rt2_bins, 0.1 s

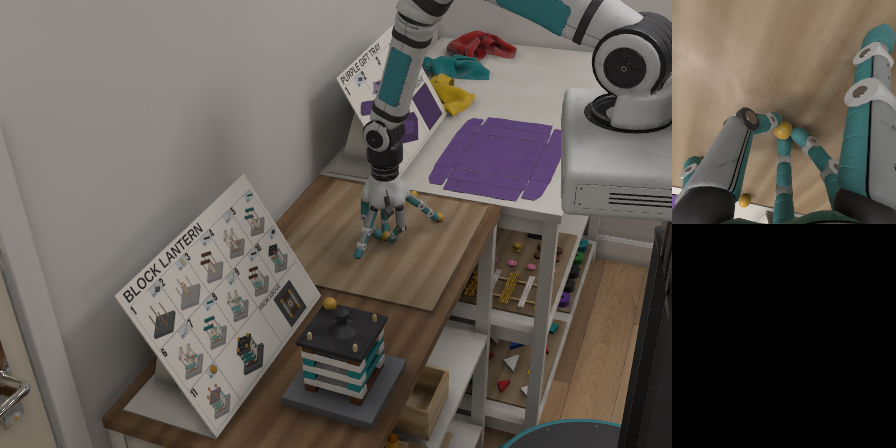R 516 -183 25, 0 0 -100, 76 -64 0, 19, tips 0 -18 147, 110 -36 132, 10 14 147, -10 14 148, -112 -36 129. Base. Camera 230 1394 1074, 21 -82 -54, -98 -22 -5

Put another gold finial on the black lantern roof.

0 128 128 133 128 128 128 250 128 129 127 126 129 130 127 127 127 129 127 127 130 129 130 128 128 128
